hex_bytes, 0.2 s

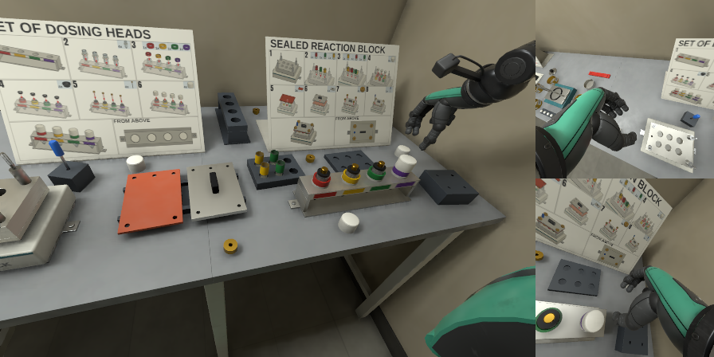R 381 251 465, 0 100 0, 9 0 100, 49, tips 15 15 124, 24 79 125, 6 79 125, -10 40 66, -22 39 60. L -565 54 212, 35 93 11, 80 -23 -55, 44, tips 15 -17 124, 21 -76 125, 4 -76 125, -12 -76 122, -28 -78 110. Base. Head -26 30. Camera 391, 7 67 74, 99 -10 0

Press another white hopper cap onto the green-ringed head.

6F3A0687B80E80694A7E58008008008008008008008008008008008008008008008008008008008008008BA800800800800800800800800800800800800800800800800800800800800
